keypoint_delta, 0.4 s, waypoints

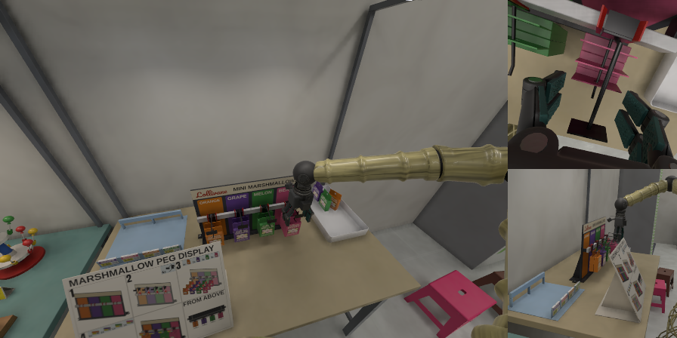R 180 569 488, -1 100 -1, 97 1 23, 82. Base. Camera 761, 0 55 84, 100 0 0

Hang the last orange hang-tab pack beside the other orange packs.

R510435529501500491497501507 B500500500
